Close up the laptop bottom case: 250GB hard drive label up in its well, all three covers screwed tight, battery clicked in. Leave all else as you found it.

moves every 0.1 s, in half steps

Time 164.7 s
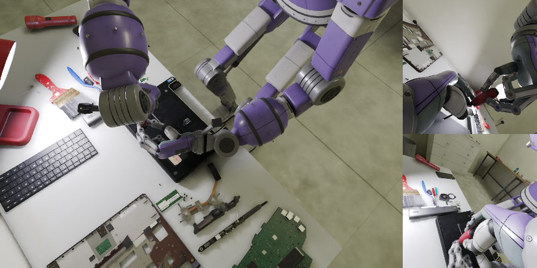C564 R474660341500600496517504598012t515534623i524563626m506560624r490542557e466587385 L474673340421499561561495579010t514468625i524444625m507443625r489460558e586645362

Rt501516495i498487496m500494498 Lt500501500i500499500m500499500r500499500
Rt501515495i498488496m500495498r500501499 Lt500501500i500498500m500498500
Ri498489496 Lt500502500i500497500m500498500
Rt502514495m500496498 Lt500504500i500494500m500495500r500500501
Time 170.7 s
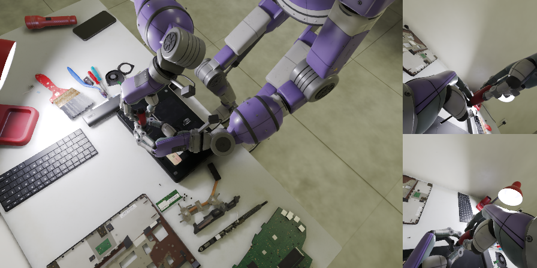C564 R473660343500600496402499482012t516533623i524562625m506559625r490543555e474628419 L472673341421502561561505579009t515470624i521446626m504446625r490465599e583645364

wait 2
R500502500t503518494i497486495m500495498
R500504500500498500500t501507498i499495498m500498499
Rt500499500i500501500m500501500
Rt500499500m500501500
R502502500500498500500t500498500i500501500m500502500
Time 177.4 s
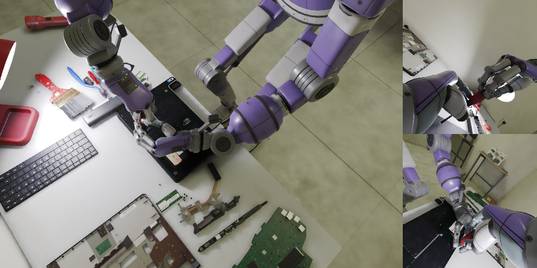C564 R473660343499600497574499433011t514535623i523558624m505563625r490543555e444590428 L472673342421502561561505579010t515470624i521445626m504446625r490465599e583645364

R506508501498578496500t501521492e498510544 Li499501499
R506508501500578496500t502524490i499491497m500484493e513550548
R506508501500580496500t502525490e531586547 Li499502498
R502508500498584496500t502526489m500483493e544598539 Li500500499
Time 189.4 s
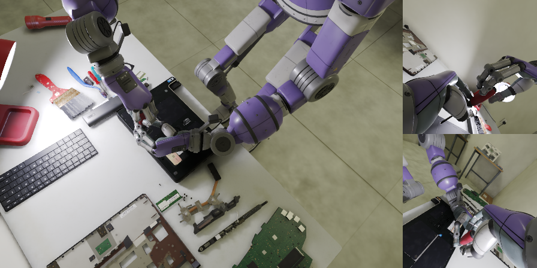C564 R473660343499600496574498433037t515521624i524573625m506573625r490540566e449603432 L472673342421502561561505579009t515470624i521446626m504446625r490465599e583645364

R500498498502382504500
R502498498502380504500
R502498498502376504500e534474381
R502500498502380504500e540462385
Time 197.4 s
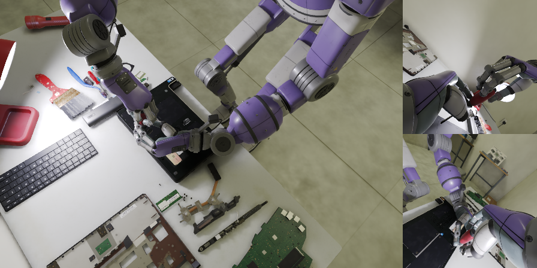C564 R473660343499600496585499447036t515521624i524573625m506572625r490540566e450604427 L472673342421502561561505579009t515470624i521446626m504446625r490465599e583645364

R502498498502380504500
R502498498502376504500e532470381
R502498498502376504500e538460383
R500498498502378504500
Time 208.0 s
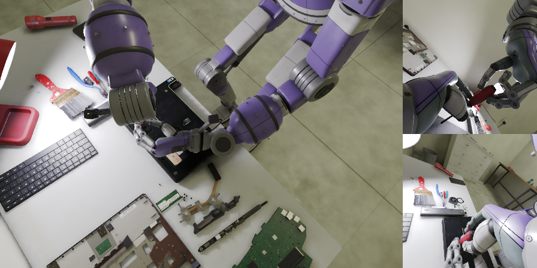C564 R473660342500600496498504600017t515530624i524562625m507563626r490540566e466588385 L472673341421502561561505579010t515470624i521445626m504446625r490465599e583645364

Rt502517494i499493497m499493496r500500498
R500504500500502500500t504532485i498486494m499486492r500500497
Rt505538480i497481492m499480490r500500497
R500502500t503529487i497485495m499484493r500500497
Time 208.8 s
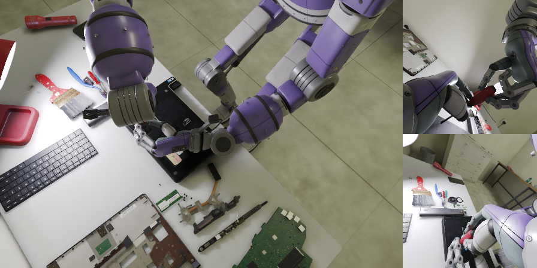C564 R473661342499600496499504600012t515535623i523560624m506563624r490541559e466588385 L472673342421502561561505579010t515470624i521446626m504446625r490465599e583645364

Rt505535482i497482493m499480491
Rr500501498
hold
Rr500501499
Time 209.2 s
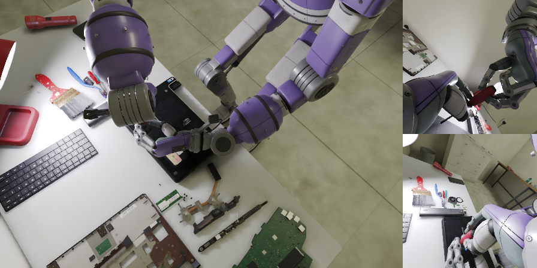C564 R473660342499600497499503600012t515534623i523560624m506562624r490542557e466588385 L472673342421502561561505579010t515470624i521446626m504446625r490465599e583645364

R500506500500512500500
R498506500498554498500
R498506502498594496500
R498506504498614496500e472520537
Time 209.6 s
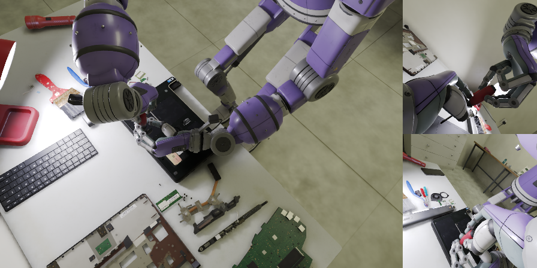C564 R473660342499600496535504594012t515534623i523560624m506562624r490542556e465591387 L472673342421502561561505579010t515470624i521446626m504446625r490465599e583645364

R500506504498618496500
R500508504499622494500
R500508504499620494500e447524591
R500508504500620496500t504535481r500501499e447520603
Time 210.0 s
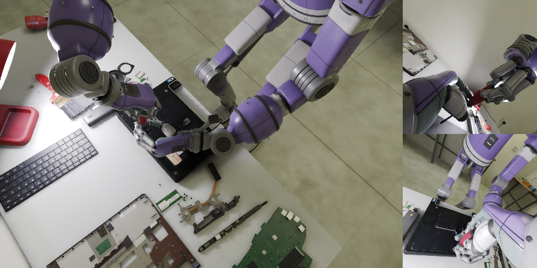C564 R473661342499600496597502524012t515534623i523560624m506562624r490542556e456595402 L472673342421502561561505579010t515470624i521446626m504446625r490465599e583645364

R500508504501620494500e454520614
R500508502499620494500e464518615
R500508502498620496500e473510612
R502508504498610496500e480504595
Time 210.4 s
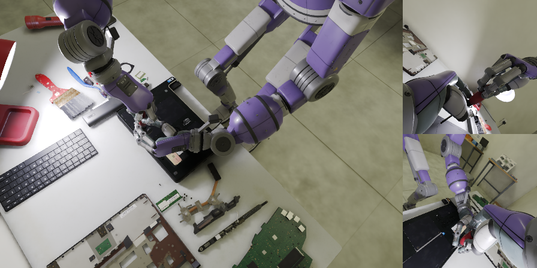C564 R473661343499600497582499443012t514534623i522560624m506563624r490543555e448597424 L472673342421502561561505579010t515470624i521445626m504446625r490465599e583645364

R504510504498598496500e496518578
R506510503498594496500e517552570 Li500501499
R504512500498594496500e542586561
R502512500498596496500e566606547
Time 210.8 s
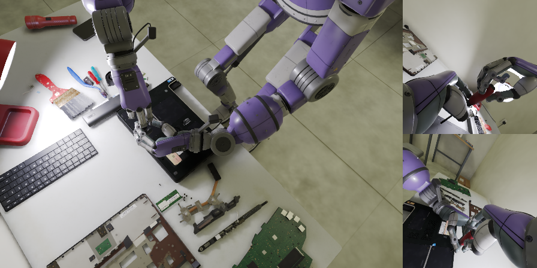C564 R474661342500600496526496404011t514535623i522560624m506563624r490543555e450607439 L472673342421502561561505579009t515470624i521446625m504446625r490465599e583645364

R500514502500606496500e578604526
R500516500500614496500 Li500499501
R500516498500622496500
R498516500502622496500
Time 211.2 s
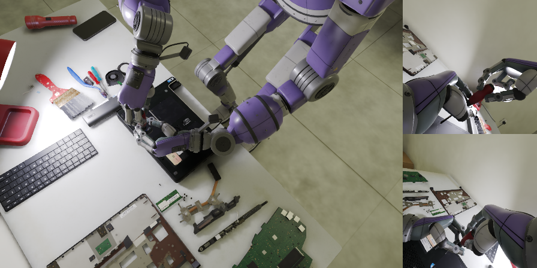C564 R474661342500600495457495410011t511535622i522559624m506563624r490543555e467626439 L472673342421502561561505579010t515470624i521445626m504446625r490465599e583645364

R498514500502620496500t508535482i498485493m499479489e590558427 Li500502500
R500514500502612496500e582540420 Li500503499
R502514502502572498500t513534483i499488495m497478489 Li500505498
R504512502504530500500t517534483i499490496m494477489 Li500504498
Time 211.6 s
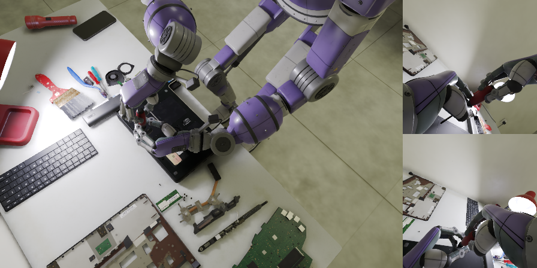C564 R474661341500600494408498462008t504536621i523554622m511564624r490543555e482635425 L472673342421502561561505579009t515470624i521446625m504446625r490465599e583645364

Rt519534483i499492497 Li500503498
Li500502498
Rt520534483i498494497m493477488 Li500500499
R500512504 Li500499500
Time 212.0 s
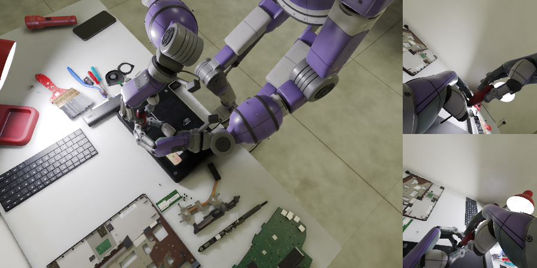C564 R474661341499600495407497464008t506535622i524554623m512564624r490543555e483635424 L472673342421502561561505579009t515470624i521446624m504446625r490465599e583645364

Rt520533483 Li499499501
Rt520533483 Li499503500
Li499504500
Rt520534483m494476488 Li500500501
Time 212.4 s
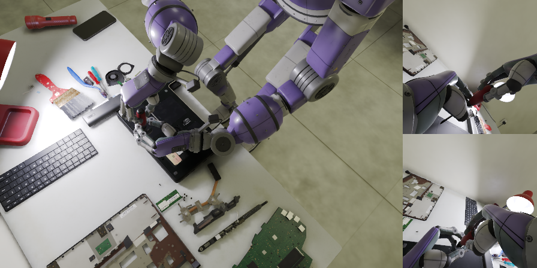C564 R474661341499600495407497464010t509535622i524556623m511564624r490543555e483635424 L472673342421502561561505579009t515470624i520447625m504446625r490465599e583645364

Rt519535481i497491496m494476487 Li501499501
Li502498500
Ri498489495m501481491 Li501499500
Rt503534482i498487495m501485494
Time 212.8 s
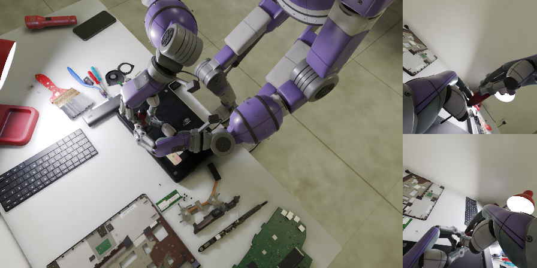C564 R474661341499600496407497464007t526536622i523557623m505559622r490543555e483635424 L472673342421502561561505579010t515470624i522445626m504446625r490465599e583645364

R502508500500502498500t498533483m500485493 Li499500500
R502508500t496533483m498483491
Rt496531484m500484492
hold
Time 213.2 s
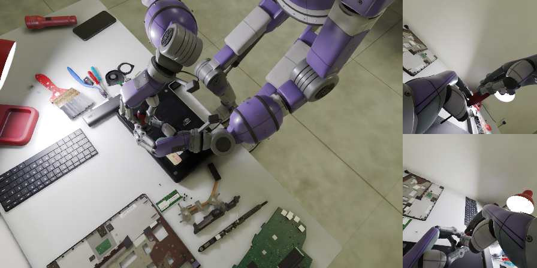C564 R474661341499600495407497465007t526537622i523558623m506560623r490543555e483635424 L472673342421502561561505579010t515470624i521445626m504446625r490465599e583645364

R504508500500494498500t493528487i498489496m498485493
R504506498502464500500t493521491i499493497m500489495
R504502498502442500500t492516493i499495498m501492496
R502502500502458500500t491513495i499497499m501493497
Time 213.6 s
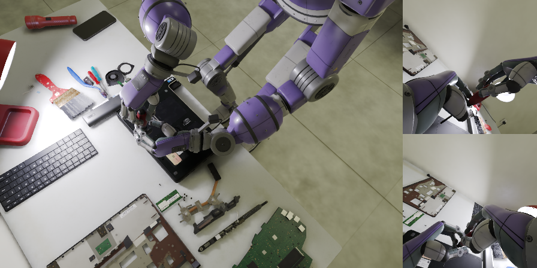C564 R474661341499600496417497444007t524537622i524558624m505560623r490543555e479634428 L472673342421502561561505579010t515470624i521445626m504446625r490466599e583645364

Rt491511496
Rt490512496m501491497
Rt491516493i499495498m500490496
Rt494513495i500496499m500492497
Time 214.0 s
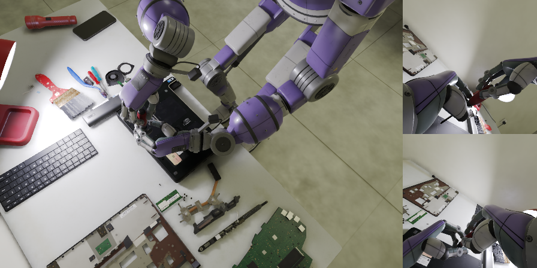C564 R474661341499600496421497439008t521536623i523558623m505561624r490543555e478633430 L472673342421502561561505579010t515470624i521445626m504446625r490466599e583645364

Rt499504499i500499500m500497499
R500502500500498500500t501499500i500501500m501500500
Rt501498500i500502500m500501500
R500502500500498500500t500498500i500503500m500502500
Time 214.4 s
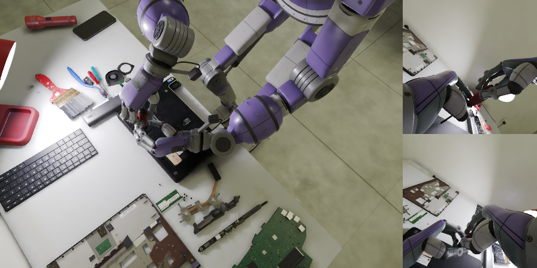C564 R474661341499600496421497439012t523534623i523559624m505562624r490543555e477633430 L472673342421502561561505579010t515470624i521445626m504446625r490466599e583645364

R500502500500498500500t499498500i500503500m500503500
R498500502500486500500t498492500i500507500m500507500r500499502e483490512
R495496506500448502500t495489501i500510501m501510501r500498506
R495494508500408502500t494490501m501507501r500498507
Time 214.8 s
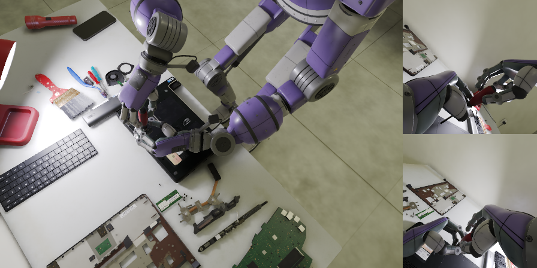C564 R474661341499600496432496426026t521527623i524566624m505569624r490542558e473631433 L472673341421502561561505579010t515470624i521445626m504446625r490466599e583645364

R495494510502386502500t495494501i500506501r500498506e414430560
R495492510500382502500i500503501r500499505e413418542
R495494506500388502500
R496496502500394502500t499500500
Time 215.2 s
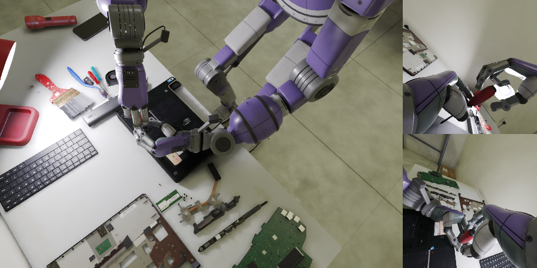C564 R474661343499600497509497400036t516521624i524573625m506572625r490540565e457616442 L472673342421502561561505579010t515470624i521445626m504446625r490466599e583645364

R496496500498396502500t499500500r500500501
R496498500500400502500
R498498498500398502500
R500500496502390502500
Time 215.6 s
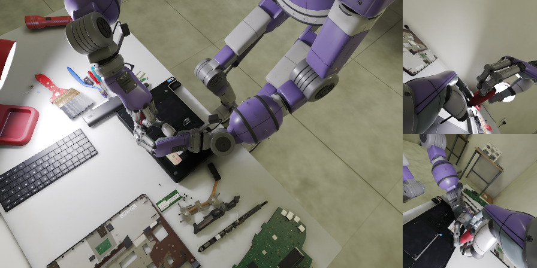C564 R473660343499600496580499440036t515521624i524573625m506572625r490540566e451607432 L472673342421502561561505579010t515470624i521445626m504446625r490466599e583645364

R502498496502382502500e511474393
R502498498502378504500
R502498498502378504500e528462382
R502500498502378504500
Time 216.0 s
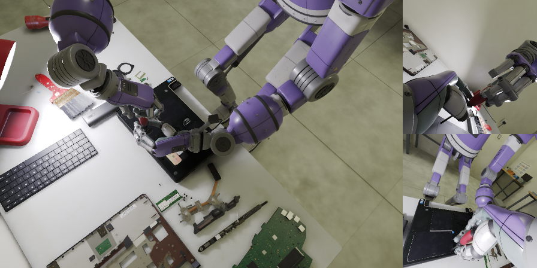C564 R473660343500600495597501524036t515521624i524573625m506572625r490540566e455601409 L472673342421502561561505579010t515470624i521445626m504446625r490466599e583645364

R500498498501378506500e543462396
R502498500503380506500
R502498498503380506500e539464430
R502500498501380506500e530460445
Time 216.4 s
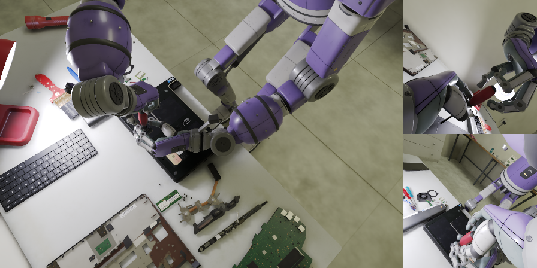C564 R473660342500600495543504590036t515521624i524573625m506572625r490540566e463594391 L472673341421502561561505579010t515470624i521445626m504446625r490466599e583645364

R500498500501396506500
R500498500502438504500
R502500500502472502500
R500500500
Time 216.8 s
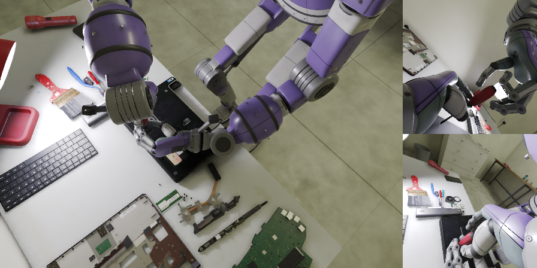C564 R473660343500600496504504600036t515521624i524573625m506572625r490540566e465590387 L472673342421502561561505579010t515470624i521445626m504446625r490466599e583645364

R500500500500498502500
hold
hold
R502500498t500505500i500495500m500496501
R503500494t500510500i500489500m500490501
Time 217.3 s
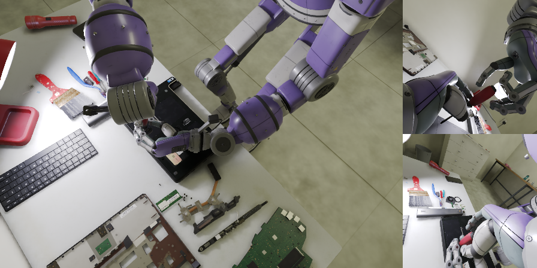C564 R473660343499600496503504600036t515521624i524572625m506572625r490540566e465590387 L472673342421502561561505579010t515470624i521445626m504446625r490466599e583645364

R503500494500502500500t500511500i500488500m500489500
R503500494t500509500i500494500m500494500
Rt500503500i500496500m500495500
R502502498500502498500t500506498i499496499m500495498
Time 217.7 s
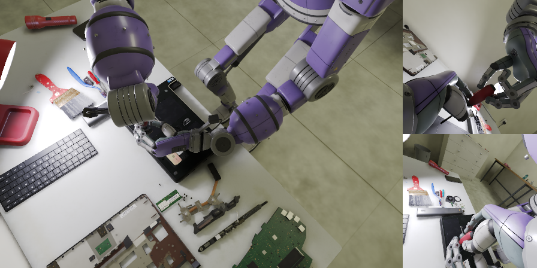C564 R474660341499600496504504600016t515531625i524561626m506563626r490540566e467590386 L472673341421502561561505579010t515470624i521445626m504446625r490466599e583645364

R500504500t502521491i498488495m499487493r500500497
R500504500t504536482i497482492m499481490
R500504500t504532484i498485493m499483491r500500497 Lr500499501
R500504500500502502500t502525489i498489495m500486493r500500497
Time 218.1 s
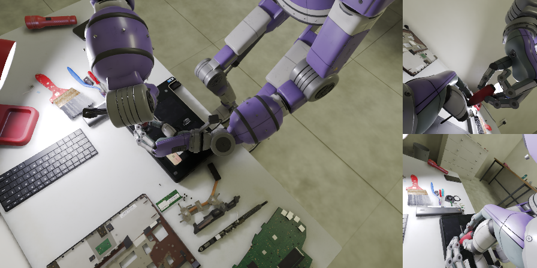C564 R474660341500600496505504600011t516534623i524558624m506561625r490540563e467591386 L472673341421502561561505579010t515470624i521445626m504446625r490466599e583645364

R500504500t502527488i498487495m499485493 Lr500499502
R500506500t503531486i497486495m499483492r500500497 Lr499499502
Rt503534483i497484494m499481491r500501497
Rt504535482i497484493m500481490
